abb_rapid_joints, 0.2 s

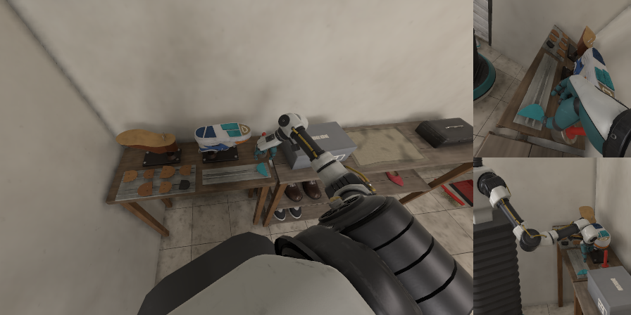R joints 11 44 87 77 -81 -64, 427 -401 116, 0 1 -100, 48 88 1, 34, tips 15 13 124, 15 81 125, 6 44 75, -10 41 66, -21 39 59. Torso joints 438. Base. Head -30 52. Camera 57 -43 754, 54 -31 -79, -50 -87 0
MoveAbsJ [10.8,44.3,86.6,77.3,-81.2,-63.8], vmax, fine, tool0;
g_MoveTo 34.1;
Set_thumb [15.2,13.1,124.5];
Set_index [15.1,80.9,125.3];
Set_middle [6.1,43.5,74.5];
Set_ring [-9.7,40.6,66.3];
Set_little [-21.4,38.9,59.3];
Set_torso [438.3];
Set_base [0.0,0.0,0.0];
Set_head [-29.8,51.7];

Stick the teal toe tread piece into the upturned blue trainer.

MoveAbsJ [15.1,38.8,77.0,73.2,-85.1,-75.4], vmax, fine, tool0;
g_MoveTo 34.3;
Set_thumb [15.2,13.0,124.4];
Set_index [15.1,81.5,125.3];
Set_middle [5.6,43.5,73.9];
Set_ring [-9.8,40.7,65.9];
Set_little [-20.7,39.1,59.3];
Set_head [-29.7,51.6];
